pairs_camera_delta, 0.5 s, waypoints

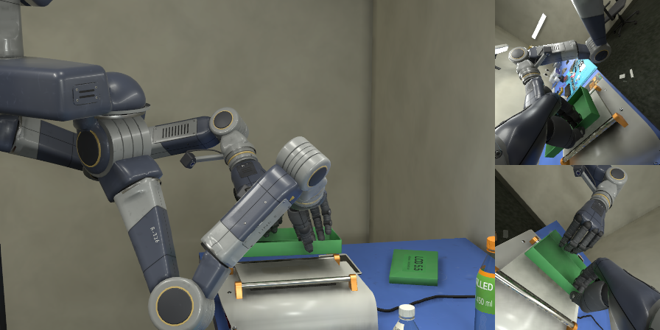R 110 143 1513, 25 89 39, -14 -37 92, 0, tips 15 40 124, 20 52 125, 4 53 125, -13 54 122, -27 50 109. L 22 129 1593, 29 95 7, -13 -3 99, 0, tips 15 -39 124, 21 -51 125, 4 -53 124, -13 -53 122, -28 -50 109. Camera 611, -1 -98 -21

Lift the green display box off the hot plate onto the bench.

R: position x=+1 y=-35 z=+173 rotation rx=+0.0 ry=-32.9 rz=-7.2 grip=+1 thumb thumb_x=+2 thumb_y=+16 thumb_z=-6 index index_x=+0 index_y=-6 index_z=-2 middle middle_x=+0 middle_y=-4 middle_z=-2 ring ring_x=+1 ring_y=-3 ring_z=-1 little little_x=+0 little_y=+0 little_z=+0 | L: position x=-28 y=-22 z=+110 rotation rx=-0.4 ry=-33.7 rz=-7.1 thumb thumb_x=+2 thumb_y=-16 thumb_z=-6 index index_x=-1 index_y=+8 index_z=-3 middle middle_x=+0 middle_y=+2 middle_z=-1 ring ring_x=+1 ring_y=+4 ring_z=-2 little little_x=+0 little_y=+0 little_z=+0
